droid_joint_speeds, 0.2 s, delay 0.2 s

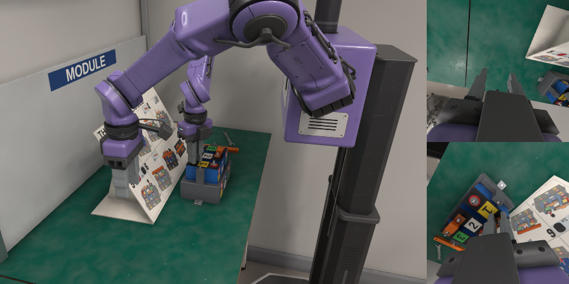R joints 111 3 57 105 -56 -65 -32, 375 42 934, 0 0 -100, 64 76 0, 13. L joints 149 43 11 110 -39 -64 43, 467 337 1013, 0 0 -100, -3 -100 0, 46. Torso joints 820. Base. Camera 195 943 1435, 12 -89 -44, -99 -15 3

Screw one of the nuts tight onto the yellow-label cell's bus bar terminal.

[0.29, -0.24, -0.26, -0.07, 0.34, 0.37, 1.72, 1.00, 0.00, -0.01, 0.00, 0.00, 0.00, 0.00, 0.01, 0.51, 0.001, 0.000, 0.000, 0.00]
